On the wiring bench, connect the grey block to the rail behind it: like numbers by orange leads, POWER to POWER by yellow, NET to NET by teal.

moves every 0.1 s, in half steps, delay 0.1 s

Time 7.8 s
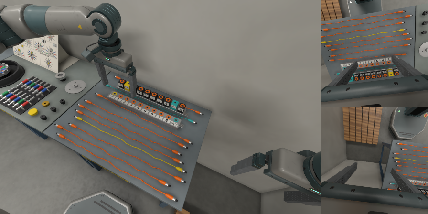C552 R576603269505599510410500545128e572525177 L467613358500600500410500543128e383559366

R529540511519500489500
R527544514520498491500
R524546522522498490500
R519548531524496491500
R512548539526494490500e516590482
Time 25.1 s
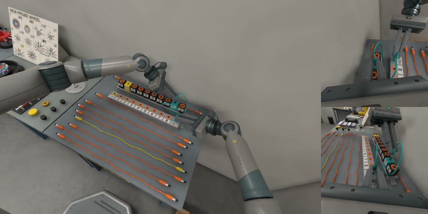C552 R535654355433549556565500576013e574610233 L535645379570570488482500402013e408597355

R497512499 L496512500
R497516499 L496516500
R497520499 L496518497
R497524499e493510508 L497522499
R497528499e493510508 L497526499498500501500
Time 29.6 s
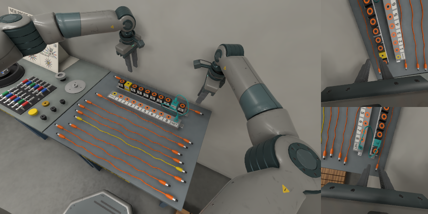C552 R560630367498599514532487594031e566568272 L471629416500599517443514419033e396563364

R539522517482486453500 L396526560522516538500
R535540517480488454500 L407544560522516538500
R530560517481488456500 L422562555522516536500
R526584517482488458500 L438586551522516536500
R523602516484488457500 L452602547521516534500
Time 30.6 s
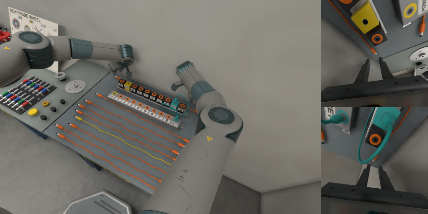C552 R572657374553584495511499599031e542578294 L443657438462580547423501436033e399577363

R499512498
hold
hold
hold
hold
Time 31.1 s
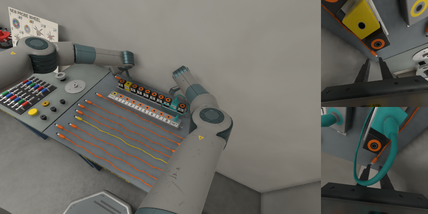C552 R573661374557582494510500600031e540581296 L442661440460577550422500438033e401580362

hold
hold
R498498496
R500500496
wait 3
R498506496499502498500 L498506496504500503500
R497516495 L498518496506500504500
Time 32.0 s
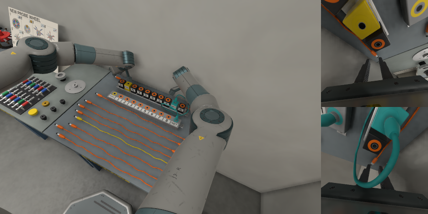C552 R573661374557582494510500600031e540581295 L442661440460577550422500438033e401580362

R496528495500504500500 L498530496508502507500
R499534494502504499500 L497534499511502508500
R497530495502504499500 L496530497510502506500
R497522495 L498522496507502506500
R498510496500502500500
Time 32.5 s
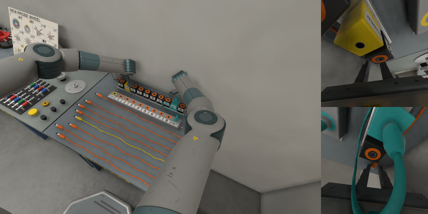C552 R573667374557582493512500599031e537585296 L442667440457572555421500439033e404584360

L498504496
hold
R498498496500500500469 L497498499502500499467
hold
hold
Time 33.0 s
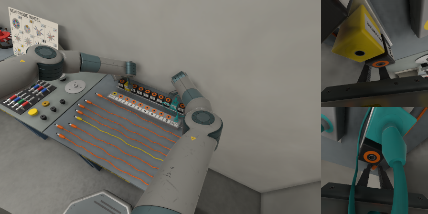C552 R572668374557582492513500599030e536586297 L442668440457571556421500439022e405586360

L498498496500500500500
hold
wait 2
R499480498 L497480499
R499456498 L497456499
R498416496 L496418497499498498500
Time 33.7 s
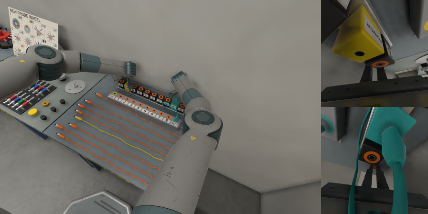C552 R572668374557582492513500599013e536586297 L442668440457571556421500439013e404585360

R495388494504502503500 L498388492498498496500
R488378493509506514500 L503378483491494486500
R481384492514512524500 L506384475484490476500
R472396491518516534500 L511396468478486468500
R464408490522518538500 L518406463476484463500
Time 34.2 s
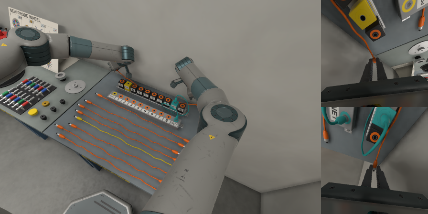C552 R571650374554584494515498599015e545573293 L442650438459574554422502438013e397571364

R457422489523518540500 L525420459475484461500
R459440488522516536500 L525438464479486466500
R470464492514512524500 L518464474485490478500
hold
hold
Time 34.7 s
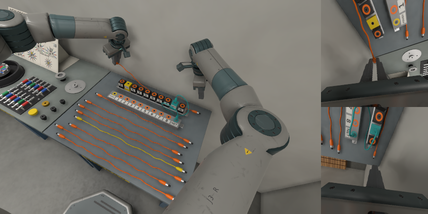C552 R564633372529596504529487595000e555565284 L447632431476590536431511428013e388562365

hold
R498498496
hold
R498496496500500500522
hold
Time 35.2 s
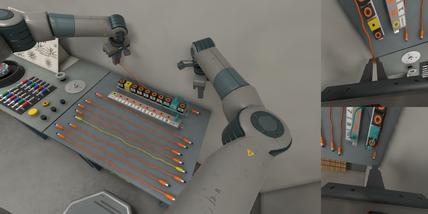C552 R563632372527596504530488594000e555565284 L447632431477591535432510428013e388561365

hold
hold
hold
R501498497498498496500
R503496496494496492500
R507496497489490485500
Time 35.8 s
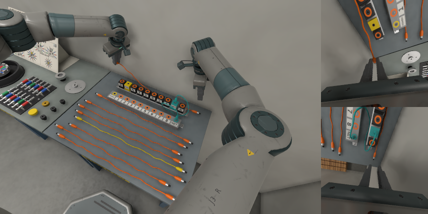C552 R563632372527596504530488595022e555565284 L447632431477591535432510428013e388561365

R514498496483486477500
R515514499480484472500
R514536502481484474500
R513570505485488478500
R512600507489492485509
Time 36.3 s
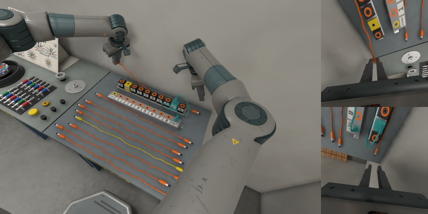C552 R566635372541591496520495598022e549565290 L447632431477591535432510428013e388561365

R508614507493494490500
R506610508497496493500
R503588505497496495500
R502562504
R500536500
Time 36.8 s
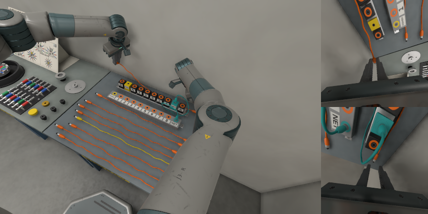C552 R568656374549587493516500599031e541578295 L447632431477591535432510428013e388561365

hold
hold
hold
hold
R500508496
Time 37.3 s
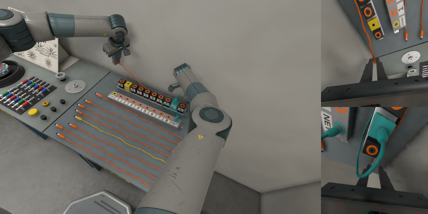C552 R568661375549587493515500599031e539581296 L447632431477591535432510428013e388561365

R500518496499502498500
R500530496
R499534498
R499530498502502499500
R498522496
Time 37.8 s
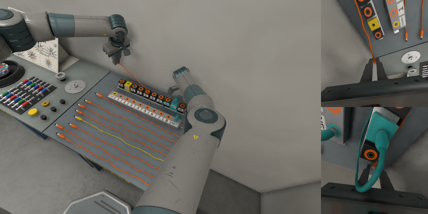C552 R568666375550586492516500599031e537584297 L447632431477591535432510428013e388561365

R500512496
hold
R498500496
R498498496500500500469
hold
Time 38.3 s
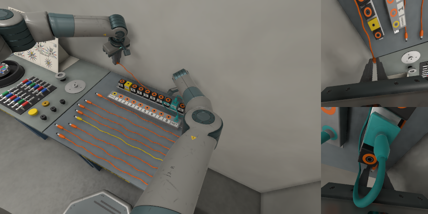C552 R568669374550586492517500599031e536586297 L447632431477591535432510428013e388561365

hold
hold
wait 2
R500480496
R500456496
R498418496501502502500
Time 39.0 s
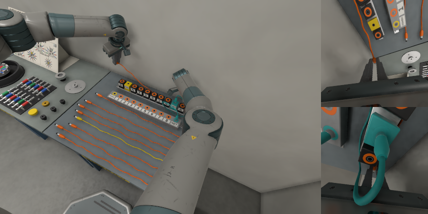C552 R568667374550586492516500599013e536585297 L447632431477591535432510428013e388561365

R496392495502504504500
R488380494509506514500
R482384491514510524500
R475396490520514533500 L502498495499500498500
R469406490522518538500 L506496493498498496500
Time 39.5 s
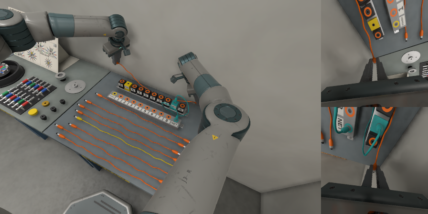C552 R566646374542591495521496598013e544573293 L447632431477591535432510428013e388561365

R462420489523518540500 L511494486495496489500
R453434489524518542500 L519492480490494483500
R445452486526518541500 L529490473486490476500
R440468484526518541500 L537488465481486469500
R435478484526518541500 L544486462478484464500
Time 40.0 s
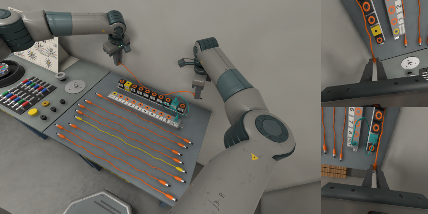C552 R558632372515598508535486593013e557566282 L451631427485595528436513424013e387562366

R432482483524518542500 L547484458478484462500
R431484484524518542500 L548482457477484460500
R431484484524518542500 L548482457477484460500
R432484483526518541500 L549480459476484458500
R432482483526518541500 L551480458476484458500
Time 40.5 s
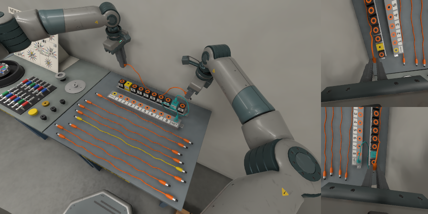C552 R544628369489596526552483584013e567571269 L461628419510599512450515415013e382564366

R432480483526516541500 L551478458477484460500
R433480485526516541500 L548478457475484461500
R433480485527518543500 L549476459477484460500
R435480484526518541500 L549478459476484458500
R435478484526518541500 L548478462476484458500
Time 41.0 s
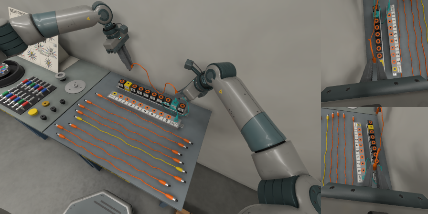C552 R530624366468583546567486573013e575580255 L472624411537593498465512407013e376569367

R438482485526516541500 L546480463477486460500
R444502489525516539500 L542492467478486464500
R452528492523514535500 L536510470479486466500
R463564496520512533500 L529538477482488471500
R472592498518512529500 L521560483486490476500
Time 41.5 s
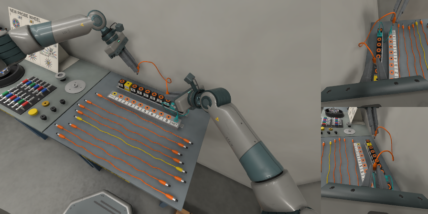C552 R519625364454562563578494562013e578591242 L482623404561579490478504403013e369579366

R482608500515510522500 L515574489489492481500
R489612501512508516500 L509582491493494486500
R491602500 L505580496496496491500
R495588498 L501576497
R497564499501502502500 L499560498
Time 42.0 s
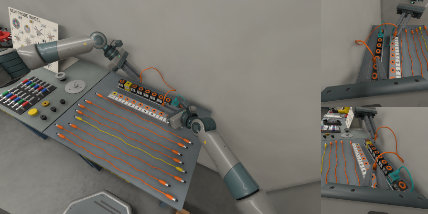C552 R516647364450550571582500558013e574608235 L485639402570570488482500402013e366593364

R499544498 L498542496
L496522497
R497508499
L497502499
R497500499
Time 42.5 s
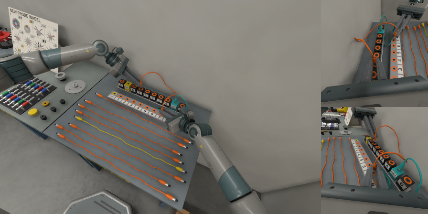C552 R516654364450549571582500557013e572613234 L485646402570570488483500402013e367598362

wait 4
R497498499
hold
hold
R496500502
R495506503 L497502499499502498500
R495512503499500498500 L497508499
R496516500 L499516498
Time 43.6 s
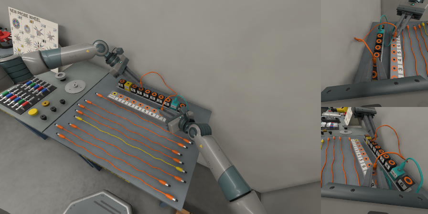C552 R516655365450549571582500557013e572613235 L485646402570570487482500402013e367598362

R497520499 L499518498
R497524499 L499524498
R497528499 L499528498
R497530499 L499530498
R498530501
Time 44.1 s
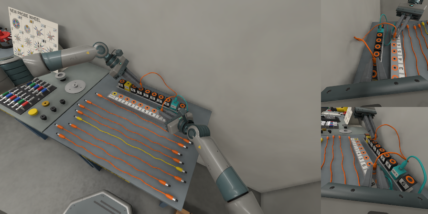C552 R515657365451549572582499557013e571615235 L485648402571569487482500402013e367600361

R498526501
R497514499 L499514498
R497508499 L499508498
R497502499 L499502498
R497496499e504488509 L499496498
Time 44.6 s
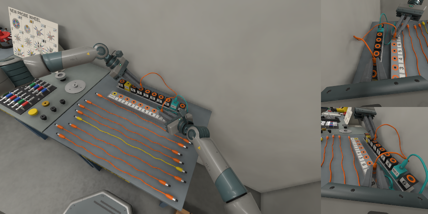C552 R515659365450548572582499557013e570616235 L485650402571569487482500402013e368601361

Re503488507 L499494498
hold
hold
hold
R497496499500500500512 L499494498502500499510
